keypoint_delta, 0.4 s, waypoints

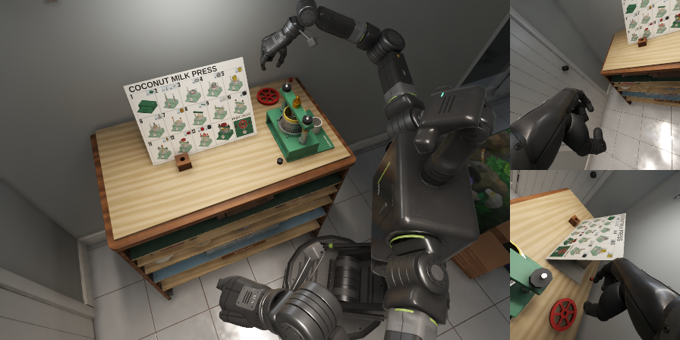R 70 740 959, -7 98 16, -94 0 -35, 26, tips 15 18 124, 15 75 125, 6 44 75, -10 40 66, -21 39 60. L -10 656 123, 0 100 0, 91 -1 -41, 21, tips 17 -22 107, 17 -72 108, 6 -43 74, -10 -40 66, -22 -39 60. Base. Camera 977, 1 83 55, 100 -1 0

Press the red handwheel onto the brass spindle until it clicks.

R524646550458495520481495485t500500500i500500500m500500500r500501500l500499500 L499500500505500498497500502i500500500m500500500r500500500l500500500 B500500500
